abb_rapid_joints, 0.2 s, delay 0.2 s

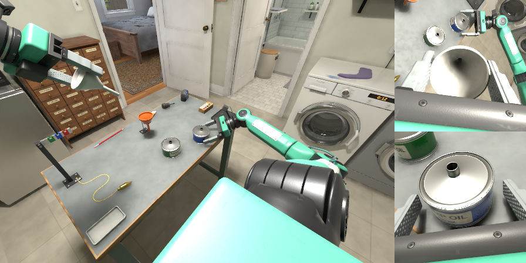R joints -25 53 30 88 120 -63 101, 474 -590 29, 67 61 -43, 67 -74 0, 108. L joints 92 3 -58 82 97 -76 28, 552 -205 432, -3 -73 -68, -78 -41 48, 66. Torso joints 598. Camera 107 -69 597, 47 -59 -66, -78 -63 0
T_ROB_R: MoveAbsJ [-25.3,53.4,29.8,87.9,120.0,-63.2,101.1], vmax, fine, tool0;
T_ROB_R: g_MoveTo 108.2;
T_ROB_L: MoveAbsJ [91.7,3.0,-57.9,81.5,97.5,-75.8,27.7], vmax, fine, tool0;
T_ROB_L: g_MoveTo 66.5;
Set_torso [597.6];

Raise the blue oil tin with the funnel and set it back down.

T_ROB_R: MoveAbsJ [-22.4,53.4,25.8,88.4,118.7,-60.6,102.2], vmax, fine, tool0;
T_ROB_L: MoveAbsJ [91.7,3.0,-57.9,81.6,97.5,-75.8,27.7], vmax, fine, tool0;
T_ROB_L: g_MoveTo 63.8;
